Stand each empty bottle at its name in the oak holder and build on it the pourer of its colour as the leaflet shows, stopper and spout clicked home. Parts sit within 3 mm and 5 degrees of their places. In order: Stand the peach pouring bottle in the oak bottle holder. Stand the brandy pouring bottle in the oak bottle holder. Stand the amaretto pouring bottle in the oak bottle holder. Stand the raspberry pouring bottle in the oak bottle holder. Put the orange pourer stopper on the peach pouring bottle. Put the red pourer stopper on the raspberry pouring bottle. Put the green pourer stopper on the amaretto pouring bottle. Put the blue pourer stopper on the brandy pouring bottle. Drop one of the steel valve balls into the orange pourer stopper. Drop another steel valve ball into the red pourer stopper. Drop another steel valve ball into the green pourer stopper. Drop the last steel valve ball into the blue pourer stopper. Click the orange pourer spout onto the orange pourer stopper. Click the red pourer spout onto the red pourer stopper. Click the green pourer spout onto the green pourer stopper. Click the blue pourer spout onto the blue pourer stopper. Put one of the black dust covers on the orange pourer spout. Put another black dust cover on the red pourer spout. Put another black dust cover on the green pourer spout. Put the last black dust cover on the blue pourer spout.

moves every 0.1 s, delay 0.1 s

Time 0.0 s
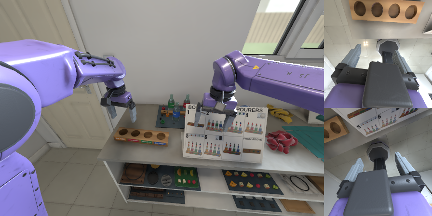C534 R548570327500600500596500473094e592521255 L457577348500600500596500473094e459506265 E516534

hold
R500498500 L500498500
R500493500e500493500 L500493500e500493500
R500486500e500485500 L500486500e500485500
R500478500e500478500 L500478500e500478500
R500471499e499474500 L500471499e499475499
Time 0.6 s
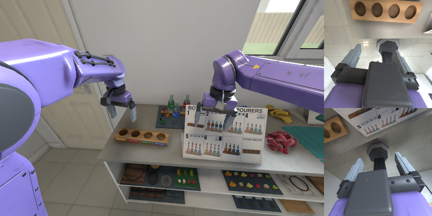C534 R548570327500600500596500473094e591520255 L457577348500600500596500473094e459505265 E516534

R500468500e498473499 L500468500e499474499
R500470500e499473500 L500470500e499474499
R500474500e500474500 L500474500e500474500
R500475500e501474500 L500475500e500474500
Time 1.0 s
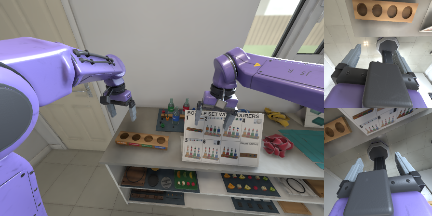C534 R548568327500600500596500473094e591520255 L457575348500600500596500473094e459505265 E516534

R500474500e500474500 L500474500e500474500
R500473500e500474500 L500473500e500474500
R500474499e500474500 L500474499e500474500
R500475499e500474500 L500475499e500474500
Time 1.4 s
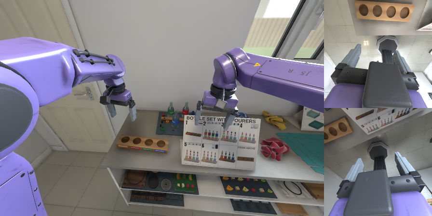C534 R548568327500600500596500473094e591520255 L457575348500600500596500473094e459505265 E516534

R500475500e500474500 L500475500e500474500
R500475500e500474500 L500475500e500474500
R500476500e501475500 L500476500e501474501
R500481500e502477501 L500481500e501475501
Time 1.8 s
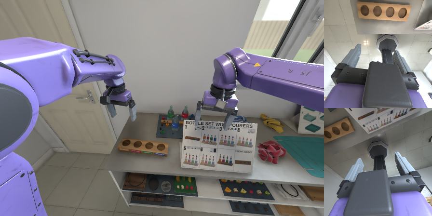C534 R548569327500600500596500473094e591521255 L457575348500600500596500473094e459506265 E516534

R500488500e502484501 L500488500e501483501
hold
hold
hold
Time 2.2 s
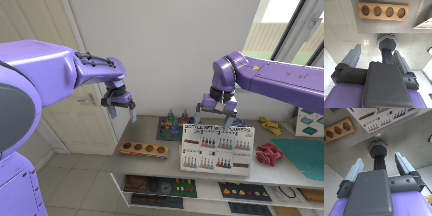C534 R548570327500600500596500473094e592522256 L457577348500600500596500473094e459506266 E516534

B500500499
B502500494
B505500485
B508500475
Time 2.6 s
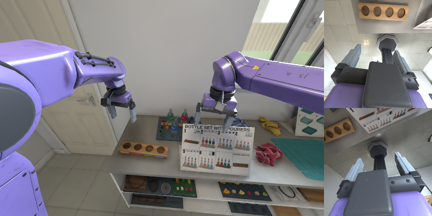C534 R548570327500600500596500473094e592521255 L457577348500600500596500473094e460506266 E516534

B511500465
R503501501 B515499456
L502500501 B518499448
B520499441
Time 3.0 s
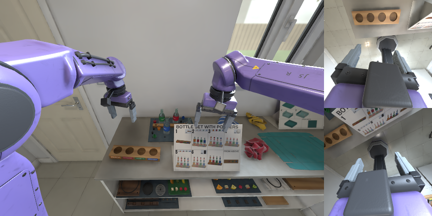C534 R549570327500600500596500473094e592521255 L457577348500600500596500473094e460506266 E516534

R502500500 L502500500 B522499435
B524498429
B525498424
B526498422
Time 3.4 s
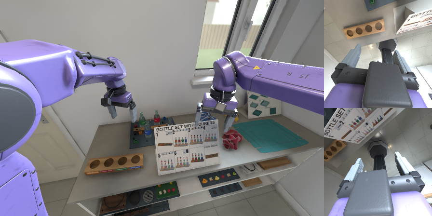C534 R549570327500600500596500473094e592521255 L458577348500600500596500473094e460506265 E516534

L502499500 B527498420
B527498419
R500499499 B527498420
B526498422
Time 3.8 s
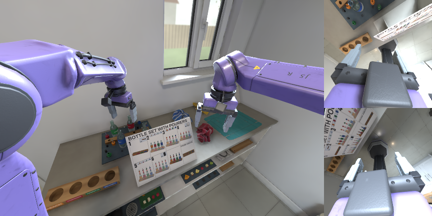C534 R549570327500600500596500473094e594521254 L458577348500600500596500473094e461506268 E516534

B525498424
B524498429
B522498435
B520499441
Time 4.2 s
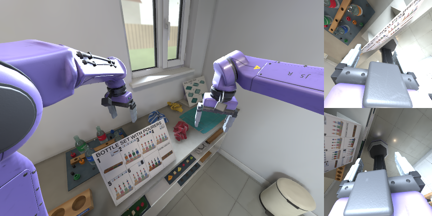C534 R549570327500600500596500473094e593521254 L458577348500600500596500473094e461506267 E516534

B518499449
L498500499 B515499456
L498500499 B511499465
B508499475
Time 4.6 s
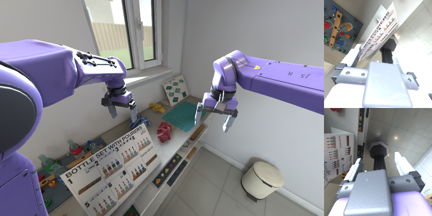C534 R549570327500600500596500473094e592521255 L457577348500600500596500473094e459506265 E516534

R498499499 L498499498 B505499485
R497499499 L497499498
hold
hold
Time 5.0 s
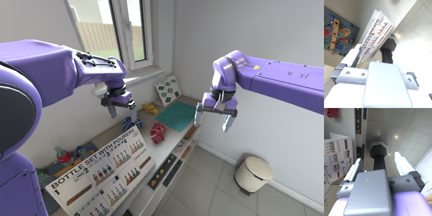C534 R548570327500600500596500473094e591521255 L457577348500600500596500473094e459506265 E516534

hold
hold
B500500500
E508501
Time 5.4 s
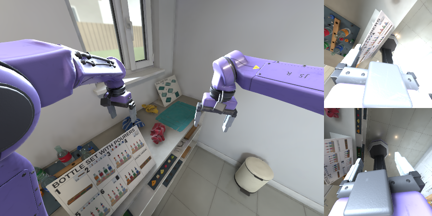C534 R548570327500600500596500473094e592521255 L457577348500600500596500473094e459506265 E516534

E530505
E561510
E594516
E622521
